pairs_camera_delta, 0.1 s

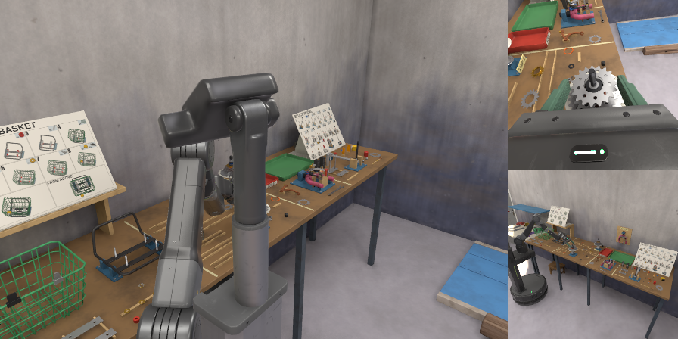R -10 106 1483, 60 21 77, 73 26 -63, 78. Base. Camera 812, -1 -93 -38

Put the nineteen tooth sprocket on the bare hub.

position x=-1 y=+5 z=+1 grip=-8
